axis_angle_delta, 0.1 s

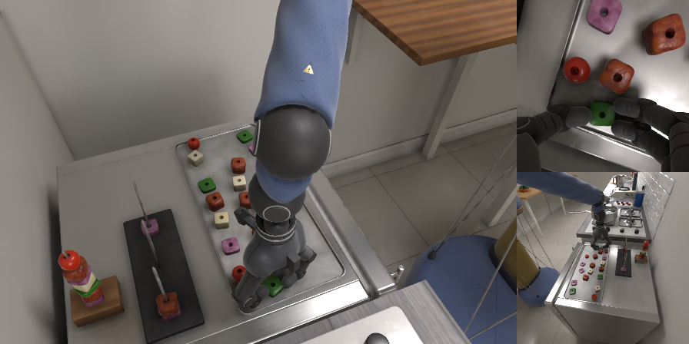R 845 38 860, 0 0 -100, -92 -39 0, 25, tips 0 -26 158, 15 22 160, -15 22 160. Camera 971 361 1548, -20 -64 -74, -95 31 -1

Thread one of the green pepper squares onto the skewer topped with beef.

position: 0.1 0.0 0.5; gripper: 1.0; thumb: 0.0 0.3 -0.1; index: 0.0 -0.3 -0.1; middle: 0.0 -0.4 -0.1
